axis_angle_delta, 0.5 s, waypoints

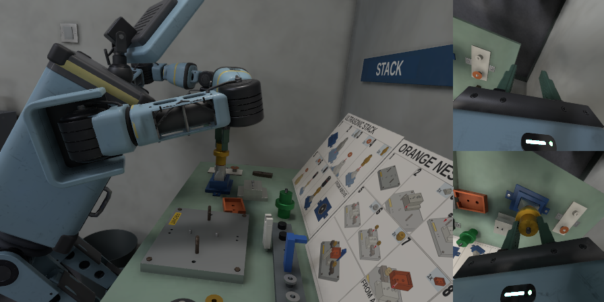R 446 25 154, 1 0 -100, -21 98 0, 35. L 477 376 158, -1 0 -100, 27 96 0, 48. Base. Camera 156 -916 393, 30 92 -25, 95 -30 5

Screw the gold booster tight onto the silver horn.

right position: 0.0 0.0 0.0; rotation: 0.01 0.01 -1.00 59.4; gripper: 2.5
left position: 0.0 0.0 0.0
base: 0.0 0.0 0.0
